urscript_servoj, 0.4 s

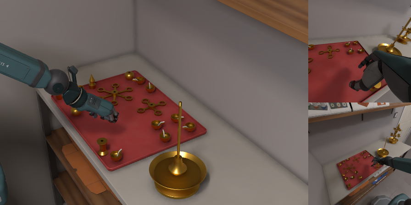R joints 12 -9 136 12 47, 490 -56 92, 30 39 -87, 66 -74 -10, 32, tips 16 14 124, 15 79 126, 6 43 74. Torso joints 491. Base. Camera -29 -1129 930, 46 70 -55, 83 -55 0
servoj([0.2116, -0.1525, 2.3806, 0.2019, 0.8245])
rq_move(170)
set_thumb([0.016, 0.014, 0.124])
set_index([0.015, 0.079, 0.126])
set_middle([0.006, 0.043, 0.074])
set_torso([0.491])
set_base([0.000, 0.000, 0.0000])

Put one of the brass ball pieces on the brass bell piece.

servoj([-0.0317, -0.1459, 2.3949, 0.2153, 0.8514])
rq_move(171)
set_middle([0.006, 0.044, 0.074])
set_base([0.000, 0.000, -0.0001])
